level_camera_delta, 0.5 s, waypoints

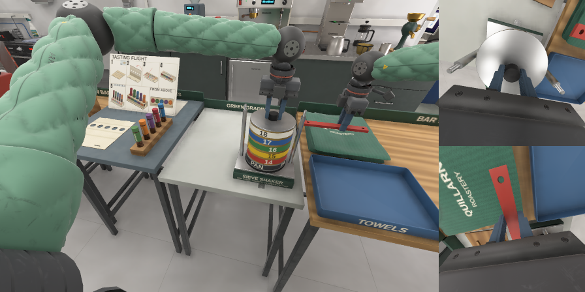R 452 377 605, 0 100 0, -24 0 -97, 25. L 179 310 566, 0 100 0, 97 0 -24, 31. Camera 553, 0 61 79, 100 0 0

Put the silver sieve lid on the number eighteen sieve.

R500500500500498500475 L500500500499500500525
